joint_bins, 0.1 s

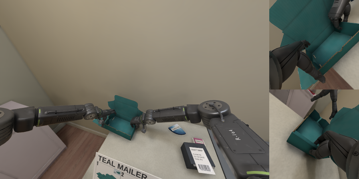R joints 83 31 -118 89 68 -20 19, 537 -47 844, 3 3 -100, 57 82 4, 2, tips 13 29 103, 14 48 103, 5 39 51, -8 36 47, -19 35 43. L joints 94 39 -123 93 73 -26 28, 573 137 902, -1 1 -100, -79 62 1, 81, tips 10 15 101, 18 -110 89, 3 -111 90, -11 -111 87, -26 -106 69. Torso joints 760. Base. Camera 143 -8 1450, 83 -8 -56, -10 -100 0

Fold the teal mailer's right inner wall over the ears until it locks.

130 127 126 128 128 129 130 1 128 128 128 128 128 128 128 128 128 128 128 128 128 128 128 123 127 137 121 153 122 90 255 128 128 128 128 128 128 128 128 128 128 128 128 128 128 128 127 128 128 128
